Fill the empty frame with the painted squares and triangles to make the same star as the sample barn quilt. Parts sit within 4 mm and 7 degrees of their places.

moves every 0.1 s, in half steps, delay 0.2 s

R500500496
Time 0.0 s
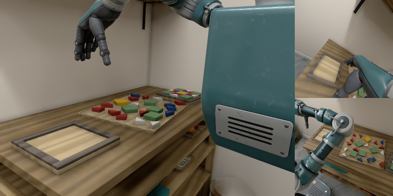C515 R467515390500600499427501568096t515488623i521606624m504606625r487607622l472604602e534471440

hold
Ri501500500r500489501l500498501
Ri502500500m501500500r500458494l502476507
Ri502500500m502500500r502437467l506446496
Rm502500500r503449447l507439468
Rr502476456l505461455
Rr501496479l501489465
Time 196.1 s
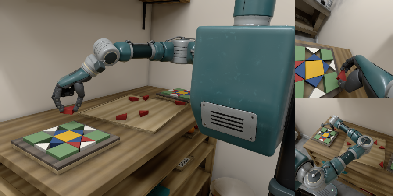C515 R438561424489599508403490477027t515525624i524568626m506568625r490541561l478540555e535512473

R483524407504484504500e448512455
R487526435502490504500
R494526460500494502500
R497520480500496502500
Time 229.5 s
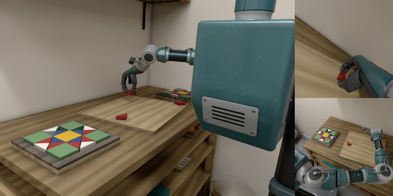C515 R481566521497600505420495560025t515525625i525564625m507567626r490541561l479540555e582518485

R462486378504464502500
R462490378504464500500
R464492378504464500500e466500498
R464494376504464502500e462496498
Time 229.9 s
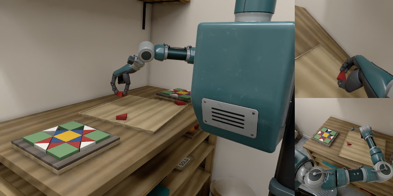C515 R472562492495600508406493533025t515525625i525564625m507567626r490541561l479540555e578517485

R464494376504464502500
R464498378504464502500
R462500378504464504500
R462506378504464504500
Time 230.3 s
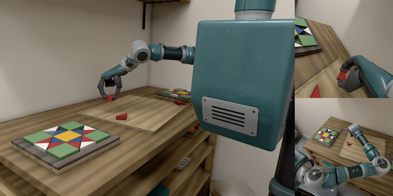C515 R464561469492599510401492510025t515525625i525564625m507567626r490541561l479540555e571517485

R464508378504464502500e435508485
R464514378502464502500e431506480
R468518390502468504500
R473522408502474504500
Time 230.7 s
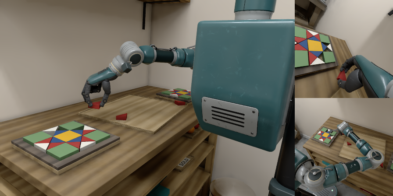C515 R456562443488599510402490482025t515525625i525564625m507567626r490541561l479540555e558519482

R481522433502480504500
R488524457500486502500
R495520478
R499508490500498500500
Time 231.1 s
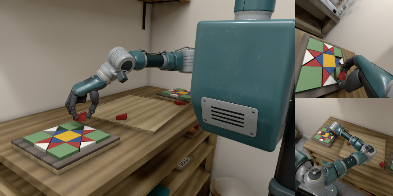C515 R449566423483598509408488462025t515525625i525564625m507567626r490541561l479540555e546522477

hold
hold
R500500498
hold
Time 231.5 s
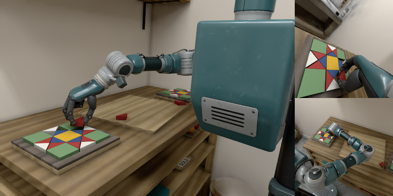C515 R449569421483598508409487460025t515525625i525564625m507567626r490541561l479540555e544524477

hold
R500502498
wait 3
R500502496500504500500
R498504496500510502500
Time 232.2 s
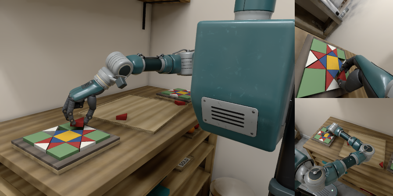C515 R449569421483598508409487460025t515525625i525564625m507567626r490541561l479540555e544524476

R498504496500508502500
R498504496502506500500
R500508496
R500512496
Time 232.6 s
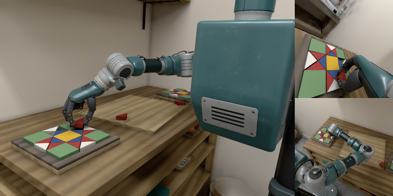C515 R448570421482598509408487464025t515525625i525564625m507567626r490541561l479540555e544525476

R504508494
R507504490498502500500
R502504492496502494500
R498504498493500488500
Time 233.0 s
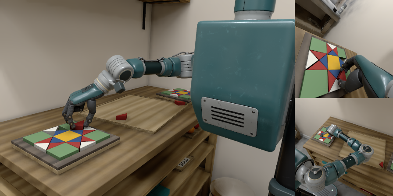C515 R449572420483598510407487465025t515525625i525564625m507567626r490541561l479540555e543527476

R494504502487500481500
R494502502485500479500e484482495
R496500500
R498500498498500496500
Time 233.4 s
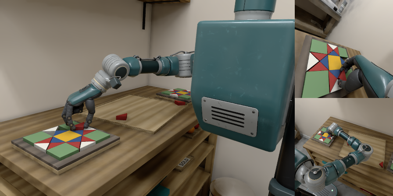C515 R449573420493600502406494467025t515525625i525564625m507567626r490541561l479540555e542526475

hold
R500498498
Rt499504499i499499500m500497499
Rt500501500m500499500
Rt500499500i500501500m500501500
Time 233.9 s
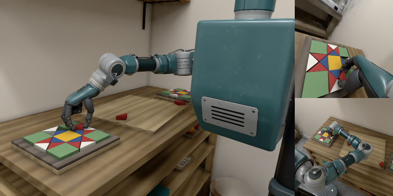C515 R448573420497600500406497467025t515525625i525564625m507567626r490541561l479540555e540524475

Rt500499500i500502500m500501500
Rt500498500i500503500m500502500
Rt500497500i500503500m500503500
Rt500494500i500508500m500506500r500500501l500500501
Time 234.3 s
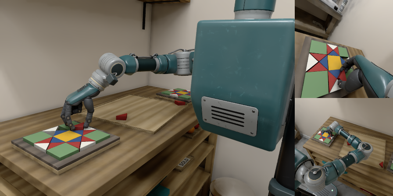C515 R448573420497600500406497467027t514524625i525565626m506568626r490541561l479540555e540524475

Rt501492500i500513499m500510499r500500502l500500502
Rt501495500i499510500m500507500
Ri499505500m500503500r500500502l500500502
Ri499500500r500500502
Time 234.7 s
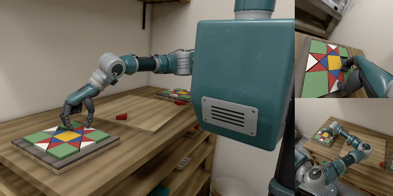C515 R448573420497600500406497467040t514519625i525573625m506575626r490541562l478540556e540524475

Ri500499500
Rr500500502l500499501
hold
hold
Rl501499501
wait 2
R500498496
hold
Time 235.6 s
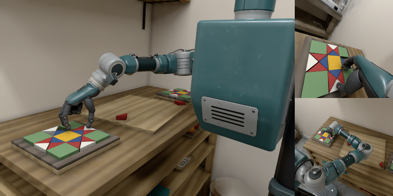C515 R448573420497600500406497467046t515516625i524577625m506578626r491541566l479539560e540524475

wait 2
R500480498t500501500i500499500m500498500
R502462498
R510454505500502500500
R519456517500506500500
R536462540500514500500
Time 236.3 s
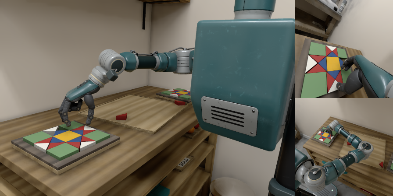C515 R448569420497600500406497467045t515517625i524577625m506577626r491541566l479539560e540522475

R555472559500522500500
R570480574500528500500e590484535
R580484584500530500500e605486531
R582488588500530498500e607492524
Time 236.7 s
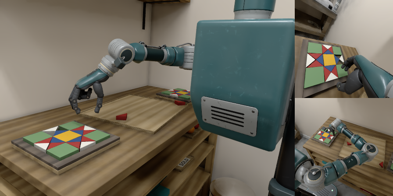C515 R456561428497600500403497477044t515517625i524577625m506576626r491541566l479539560e550518480

R582492588500530498500e609494516
R582496586500532498500e608494508
R584496586500532500500e612490500
R584498588500532500500
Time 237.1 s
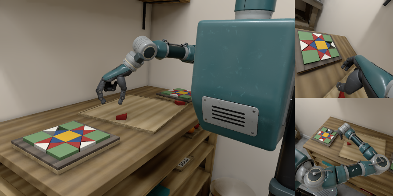C515 R474558448497600500400497499044t515517625i524577625m506576626r491541566l479539560e573516485

R582498588500532498500
R582502588500532498500
R582504588502530500500
R582506586502530500500
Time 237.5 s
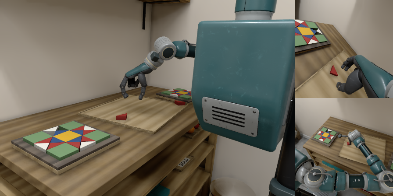C515 R492558467497600501403497524044t515517625i524577625m506576626r491541566l479539560e597514483

R582506586500532498500
R582508588500532498500
R582512588500532500500
R582514588500532500500
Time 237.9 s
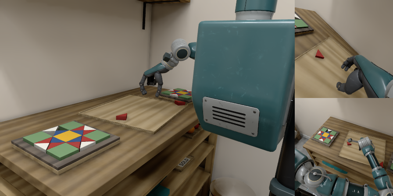C515 R513559489497600501413497548044t515517625i524577625m506576626r491541566l479539560e620513475

R582518586500530500500
R582522586502530500500
R578526582502530500500
R567528570500526500500
